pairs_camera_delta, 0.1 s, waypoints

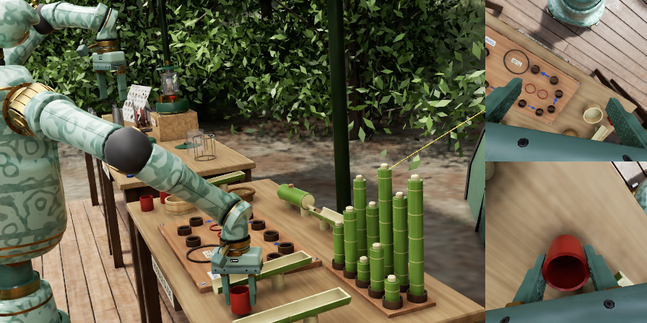R -5 316 1368, 8 97 25, -98 3 21, 47. L -366 -188 1691, 8 97 23, -62 -13 77, 110. Base. Camera 660, -8 -97 -23

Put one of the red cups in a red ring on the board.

R: position x=-2 y=-32 z=-2 rotation rx=+0.2 ry=-0.5 rz=-0.1 grip=-10 | L: position x=-1 y=-1 z=+0 rotation rx=+0.0 ry=+0.1 rz=-0.2
